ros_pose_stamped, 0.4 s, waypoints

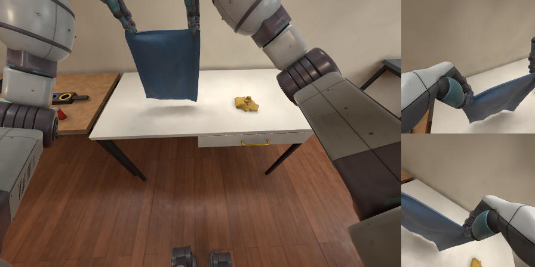R 879 -7 561, 0 0 -100, 100 1 0, 0, tips 21 52 154, 31 65 156, 5 62 153. L 876 246 562, 0 -34 -94, -100 0 0, 0, tips 22 -50 154, 31 -66 155, 8 -63 155. Base. Camera 191 -4 748, 60 -3 -80, -5 -100 0
right_pose: {position: {x: 0.8789, y: -0.0070, z: 0.5610}, orientation: {x: -0.703, y: -0.711, z: 0.000, w: 0.002}}
right_gripper: {position: 0.0000}
right_thumb: {thumb_x: 0.0210, thumb_y: 0.0518, thumb_z: 0.1538}
right_index: {index_x: 0.0312, index_y: 0.0653, index_z: 0.1557}
right_middle: {middle_x: 0.0049, middle_y: 0.0622, middle_z: 0.1534}
left_pose: {position: {x: 0.8763, y: 0.2464, z: 0.5625}, orientation: {x: 0.697, y: -0.696, z: 0.122, w: 0.125}}
left_gripper: {position: 0.0000}
left_thumb: {thumb_x: 0.0224, thumb_y: -0.0496, thumb_z: 0.1538}
left_index: {index_x: 0.0306, index_y: -0.0658, index_z: 0.1553}
left_middle: {middle_x: 0.0081, middle_y: -0.0629, middle_z: 0.1546}
base: {forward: 0.0000, left: 0.0000, turn_left: 0.000}

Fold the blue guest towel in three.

right_pose: {position: {x: 0.8792, y: -0.0070, z: 0.5608}, orientation: {x: -0.703, y: -0.711, z: 0.000, w: 0.002}}
right_thumb: {thumb_x: 0.0262, thumb_y: 0.0911, thumb_z: 0.1350}
right_index: {index_x: 0.0279, index_y: 0.0380, index_z: 0.1428}
right_middle: {middle_x: 0.0067, middle_y: 0.0511, middle_z: 0.1474}
left_pose: {position: {x: 0.8766, y: 0.2468, z: 0.5621}, orientation: {x: 0.697, y: -0.696, z: 0.122, w: 0.124}}
left_thumb: {thumb_x: 0.0267, thumb_y: -0.0887, thumb_z: 0.1343}
left_index: {index_x: 0.0283, index_y: -0.0396, index_z: 0.1426}
left_middle: {middle_x: 0.0064, middle_y: -0.0497, middle_z: 0.1472}
base: {forward: -0.0655, left: -0.0600, turn_left: 0.002}
